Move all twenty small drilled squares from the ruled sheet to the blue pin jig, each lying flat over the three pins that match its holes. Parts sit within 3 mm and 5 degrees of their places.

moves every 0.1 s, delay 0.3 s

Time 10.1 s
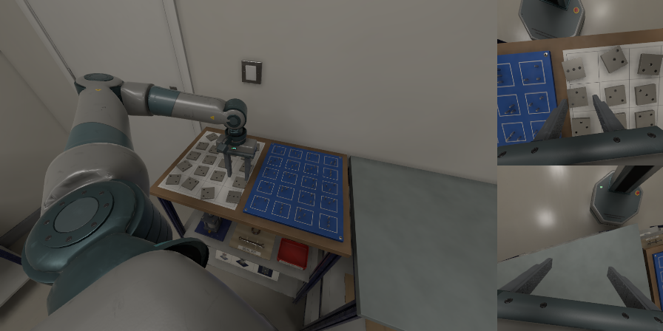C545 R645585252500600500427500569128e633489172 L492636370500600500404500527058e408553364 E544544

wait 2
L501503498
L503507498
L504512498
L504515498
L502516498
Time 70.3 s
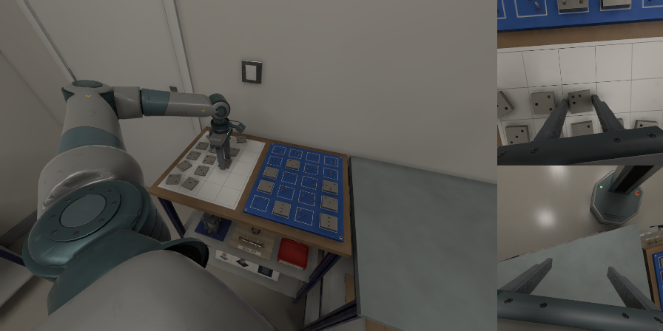C545 R645584252500600500427500569128e633489172 L476644397500600500475500403058e402555360 E544544

hold
hold
hold
hold
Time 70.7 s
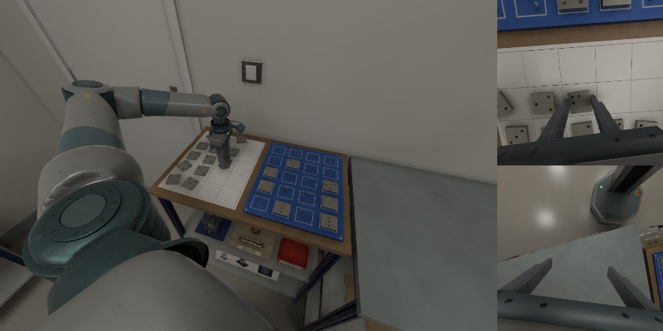C545 R645584252500600500427500569128e633489172 L476644397500600500475500403050e401555360 E544544

L500491499
L502484499
L509475499500505500500
L519472499500510500500
L534472499500516500500e526492517
L547477499500521500500e538492523
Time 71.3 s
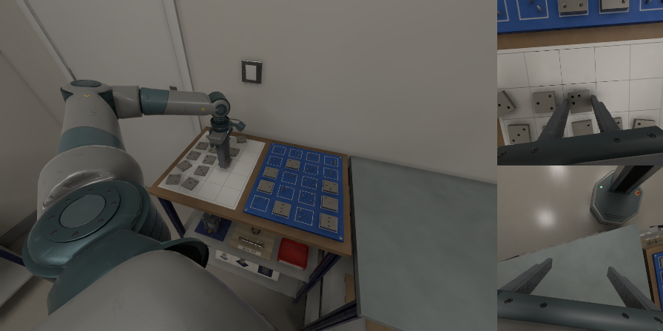C545 R645584252500600500427500569128e633489172 L476640397500600500474500403050e402555360 E544544

Re500499503 L558483500500524500500e549491526
L564489499501525500500
L566493499501525500500
L567495499501525500500
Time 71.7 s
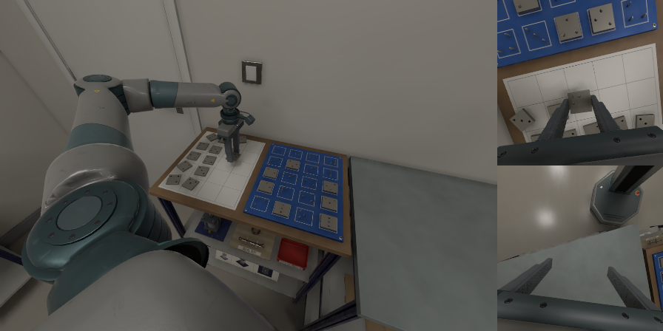C545 R645585252500600500427500569128e633489172 L490633397500600499453499412050e412553366 E544544

L567497499500524500500
L567499499500524499500
L568499499500525499500
L568498499501525499500e568499510
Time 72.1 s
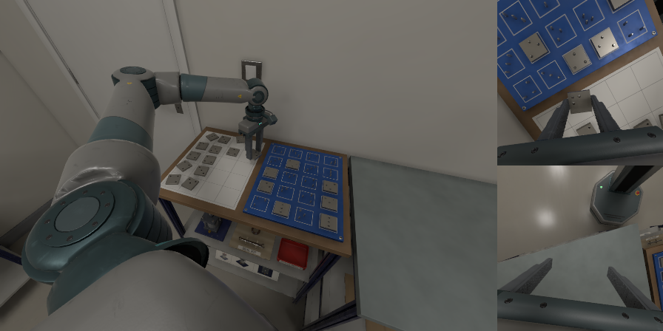C545 R644585252500600500427500569128e632489172 L513631397499600500430499429050e432551374 E544544

L568498499501525499500e569498507
Re502502502 L567498499501525499500
L567498499501525499500
L567499499501525499500
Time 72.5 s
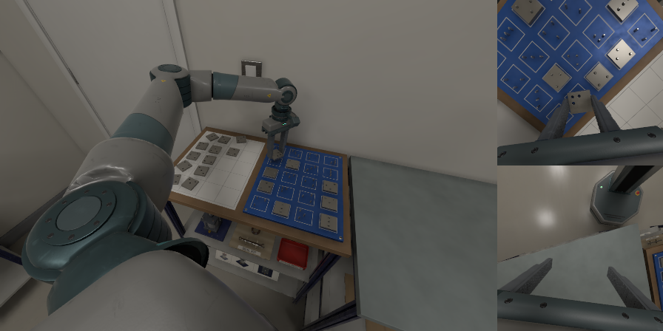C545 R644585252500600500427500569128e632489172 L536632398499600499412499452050e454552378 E544544

L567498499501525500500
L567498499501524500500
L566500499501524500500
L565502500501525499500
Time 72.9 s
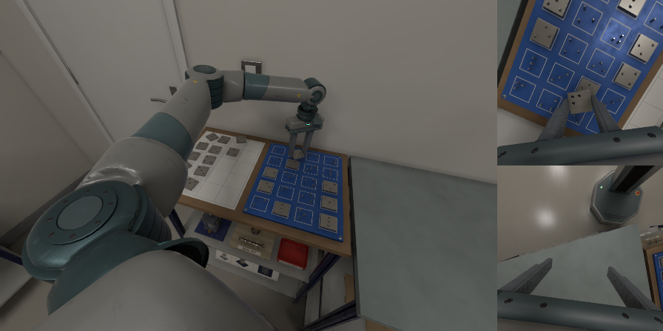C545 R644585252500600500427500569128e632489172 L558631398500600499402500480050e476553377 E544544

L560505500501525499500
L552507500501524499500
L538508500501521499500
L525508500501518499500
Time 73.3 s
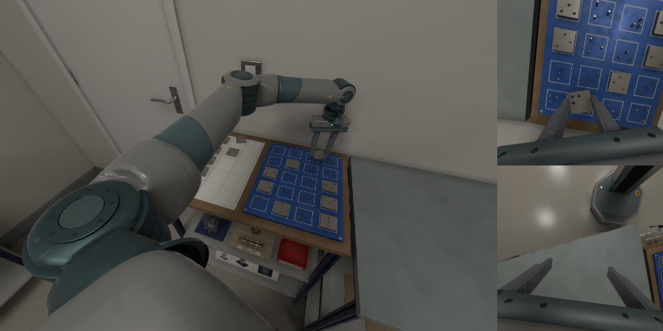C545 R644585252500600500427500569128e632489172 L581632398499600499400499509050e500555371 E544544

L513505500
hold
L500499500500502500500
L498499500500501500500
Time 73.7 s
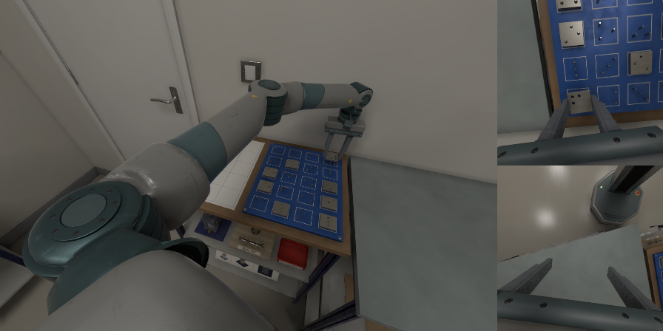C545 R644585252500600500427500569128e632489172 L592635398500600500405500531050e513558365 E544544

hold
hold
hold
L498498499
L497498499
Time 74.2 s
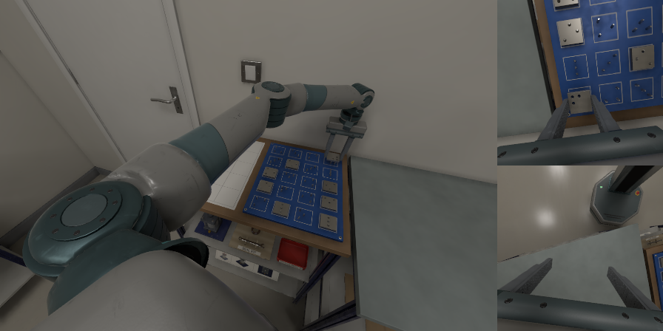C545 R644585252500600500427500569128e632489172 L592636398500600500405500532050e514558364 E544544

hold
hold
L498498500
hold
hold
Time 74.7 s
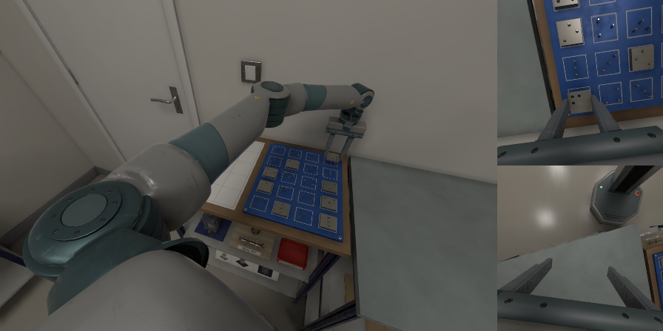C545 R644585252500600500427500569128e632489172 L592636398500600500405500532050e513558364 E544544

hold
L499503500
L499508500
L498513500
L498513499
L498510499
L498506499500500500510
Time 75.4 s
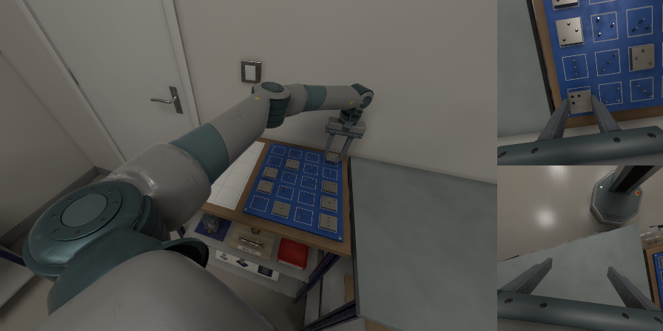C545 R644585252500600500427500569128e632489172 L592637398500600500405500532050e514559364 E544544

L499502500500500500508
hold
hold
L498499499
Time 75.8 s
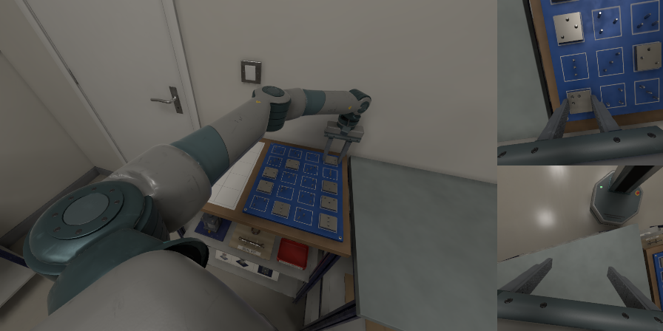C545 R644585252500600500427500569128e632489172 L592641398500600500405500532060e514561364 E544544

hold
hold
hold
L498492499
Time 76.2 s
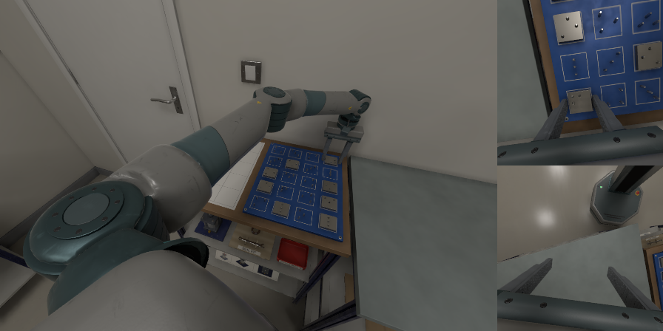C545 R644585252500600500427500569128e632489172 L592641398500600500405500532058e515561364 E544544

L497484500
L490476503500498500500
L480474506500497500500
L466478511500495500500
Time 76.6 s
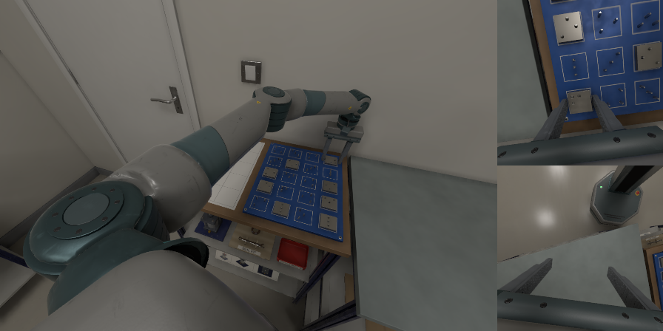C545 R644585252500600500427500569128e632489172 L592640398500600500405500532058e514560364 E544544

L454485516500494499500e457488521
L444493520500493500500
L438497522499493500500
L436499522499493500500
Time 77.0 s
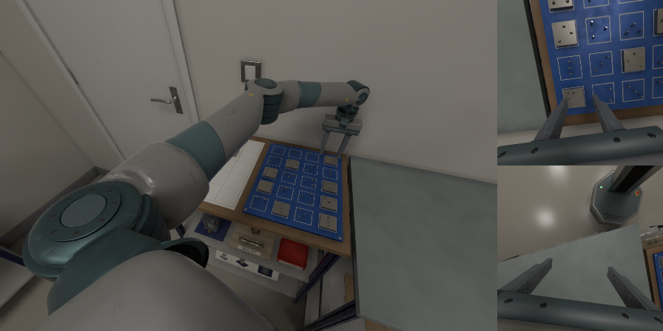C545 R644585252500600500427500569128e632489172 L585632401500600500404500528058e503555370 E544544

L435499522499493500500
L435499522500493500500
L435499523500493500500
L435499523500492500500
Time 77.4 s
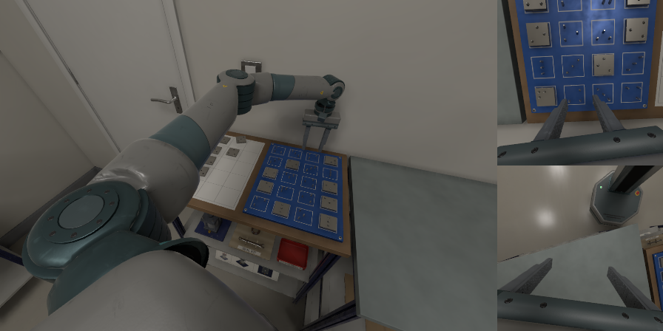C545 R644585252500600500427500569128e632489172 L565632408500600500402500520058e484554376 E544544

L435499523499492500500
L435499523499492501500
L435499523499493501500
L435500523500493501500
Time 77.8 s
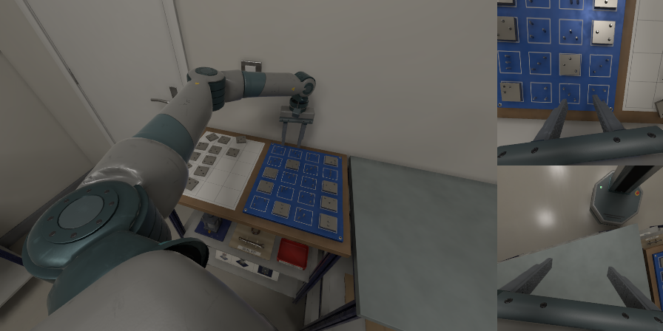C545 R644585252500600500427500569128e632489172 L543632416501600501401500512058e464554378 E544544

L435502522500493500500e458499497
L435504522500493500500
L437505522500493500500
L442507520500493500500
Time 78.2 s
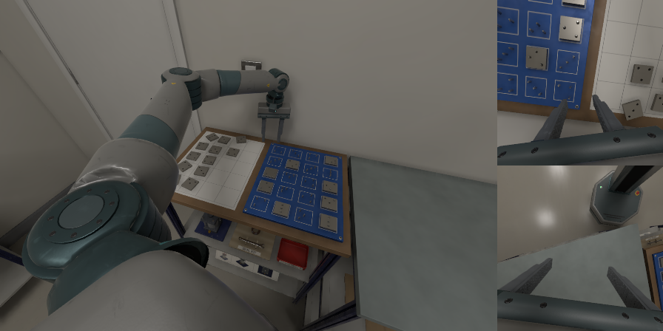C545 R644585252500600500427500569128e633489172 L522632425500600500400500503058e449554378 E544544

L450509517500493501500
L462509513500493501500
L474508509501495501500
L486505504501497500500
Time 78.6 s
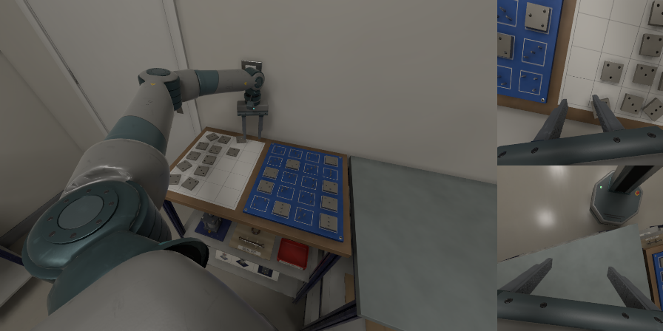C545 R644585252500600500427500569128e633489172 L501634432500600499400500495058e437554375 E544544

L493502501
hold
hold
hold
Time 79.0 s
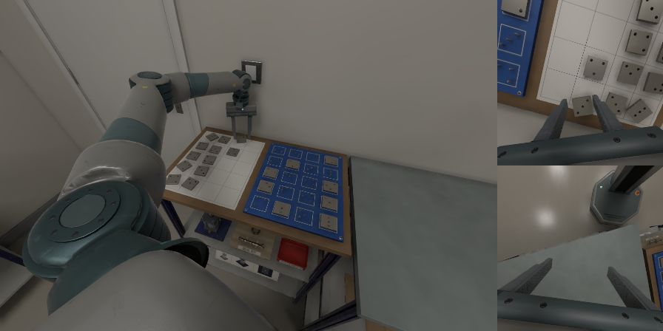C545 R644585252500600500427500569128e633489172 L492637435500600500401500489058e434555375 E544544

hold
hold
L501498498
L502498498
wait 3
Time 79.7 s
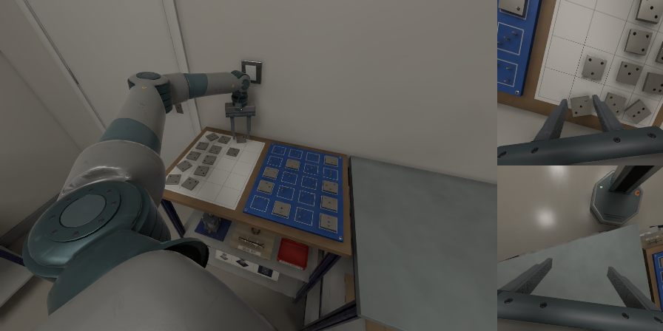C545 R644585252500600500427500569128e633489172 L492637435500600500401500489058e434555375 E544544

hold
L499502504504499500500
L498505509507499501500
L498510509507500501500
L499512505
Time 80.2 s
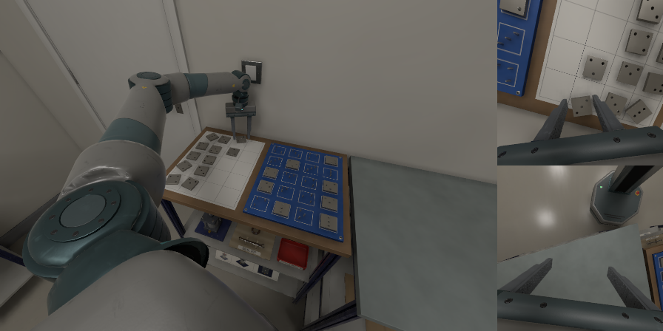C545 R644585252500600500427500569128e633489172 L493637436500600501401500489058e434555375 E544544

L500513502
L500511500
L500508500
hold
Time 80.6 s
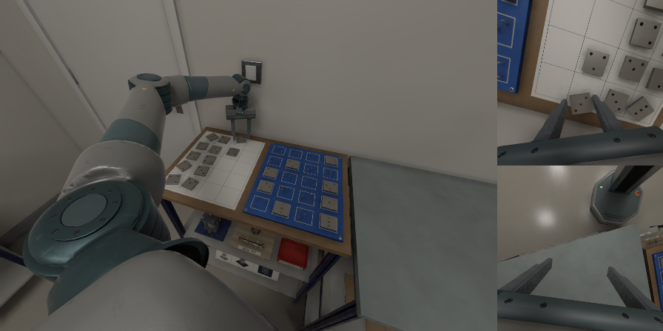C545 R644585252500600500427500569128e633489172 L492641438499600507401500489058e433557375 E544544

L499501499
hold
L499499499500499500482
L500499499
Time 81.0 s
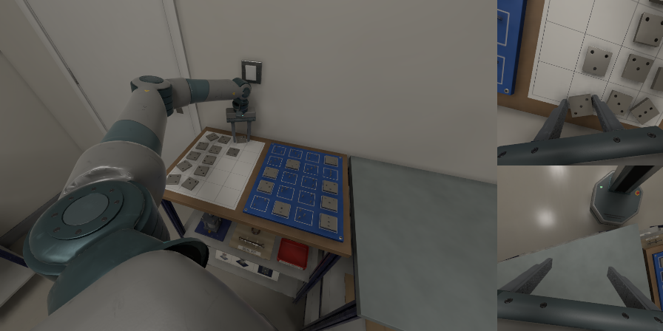C545 R644585252500600500427500569128e633489172 L492644438499600507401500489058e434558375 E544544

hold
hold
hold
hold
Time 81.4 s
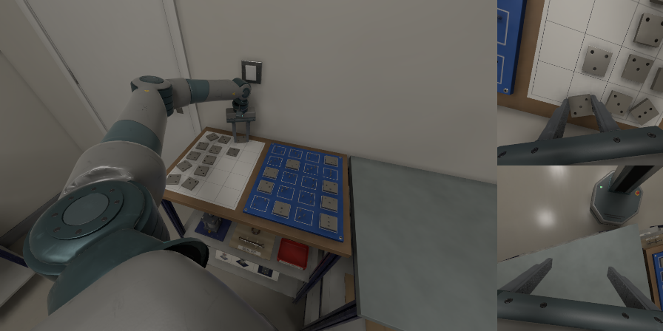C545 R644585252500600500427500569128e633489172 L492644439499600507401500488050e434558375 E544544

L500492498
L501484497500501500500
L505475493500503500500
L512471485500505500500
L521472475500508500500e500487501
L529476465500510500500
L536483458500511500500
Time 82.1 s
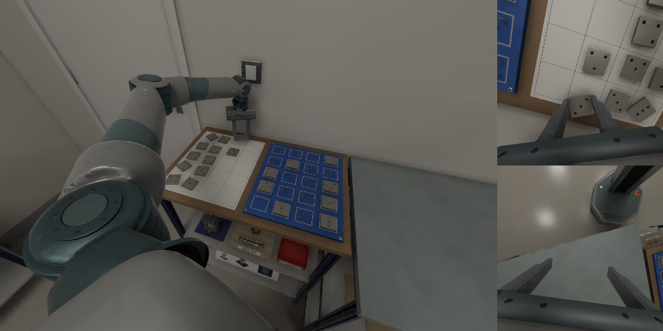C545 R644585252500600500427500569128e633489172 L493639437499600507400500490050e433556374 E544544

L540489453500512500500
L542494452500512500500
L542497451499512500500
L542499451499512500500e520498504
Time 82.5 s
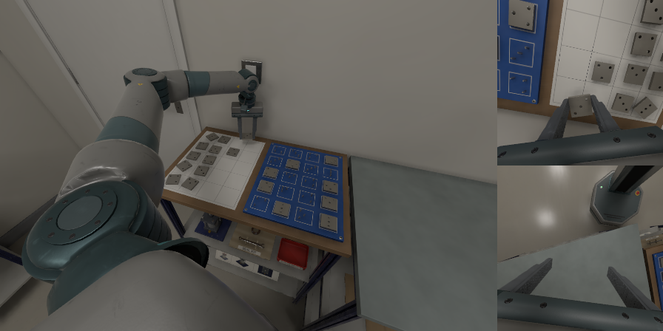C545 R644584252500600500427500569128e633489172 L503632426500600507400500501050e433552374 E544544

L541501451499512500500e523498505
L538504455500512499500e524500505
L533507461500512499500e522502504
L525509470499511499500
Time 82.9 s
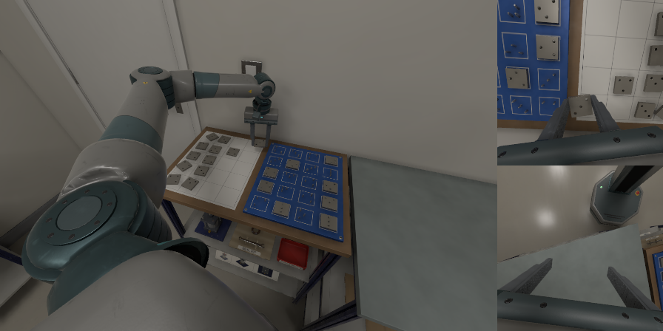C545 R644584252500600500427500569128e633489172 L517631410501600507401499516050e439552376 E544544

L516508479499509500500
L509505488
hold
hold
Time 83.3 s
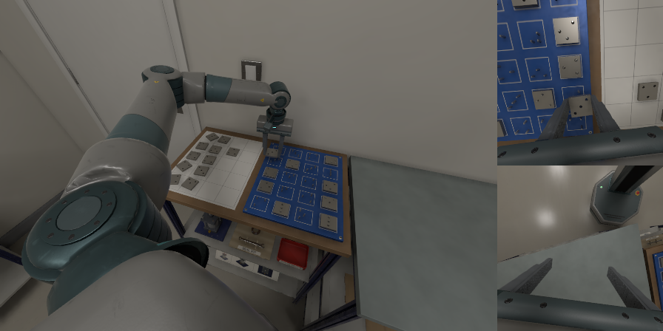C545 R644585252500600500427500569128e632489172 L528634398502600507404500529050e445553377 E544544

hold
L499503499
L499508499501501500500
L499512499
